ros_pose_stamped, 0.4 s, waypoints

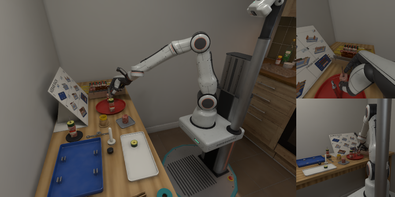R 596 -413 936, 61 -1 -79, -2 -100 0, 20, tips 21 37 177, 22 96 178, 9 61 105, -14 57 93, -30 56 84. Base. Camera 768 667 1481, -36 -80 -48, -91 40 0
pose: {position: {x: 0.5959, y: -0.4133, z: 0.9356}, orientation: {x: 0.946, y: -0.009, z: 0.324, w: 0.000}}
gripper: {position: 0.0204}
thumb: {thumb_x: 0.0210, thumb_y: 0.0372, thumb_z: 0.1766}
index: {index_x: 0.0215, index_y: 0.0964, index_z: 0.1781}
middle: {middle_x: 0.0091, middle_y: 0.0615, middle_z: 0.1049}
ring: {ring_x: -0.0138, ring_y: 0.0571, ring_z: 0.0928}
little: {little_x: -0.0303, little_y: 0.0558, little_z: 0.0837}
base: {forward: 0.0000, left: 0.0000, turn_left: 0.000}

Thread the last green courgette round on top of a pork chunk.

pose: {position: {x: 0.5641, y: -0.4021, z: 0.9725}, orientation: {x: 0.946, y: -0.018, z: 0.324, w: 0.004}}
gripper: {position: 0.0253}
thumb: {thumb_x: 0.0220, thumb_y: 0.0332, thumb_z: 0.1766}
index: {index_x: 0.0215, index_y: 0.0993, index_z: 0.1781}
middle: {middle_x: 0.0090, middle_y: 0.0615, middle_z: 0.1051}
ring: {ring_x: -0.0138, ring_y: 0.0572, ring_z: 0.0939}
little: {little_x: -0.0302, little_y: 0.0551, little_z: 0.0844}
base: {forward: 0.0000, left: 0.0001, turn_left: 0.000}
